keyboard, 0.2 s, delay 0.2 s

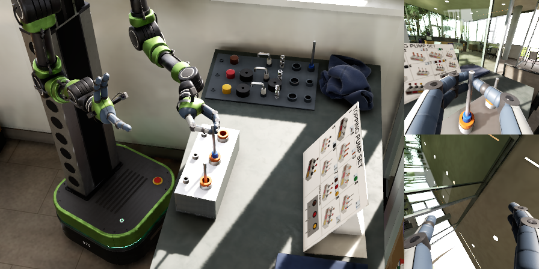R -264 1042 1147, 43 -69 -57, -42 -72 56, 126, tips 0 -75 146, 12 74 147, -12 74 147. L -10 1311 1310, 56 6 -83, -83 1 -56, 4, tips 0 9 144, 12 -12 146, -12 -12 146. Base. Camera 1551, -2 71 70, 100 3 0

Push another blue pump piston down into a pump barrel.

L> f21 w1 x4
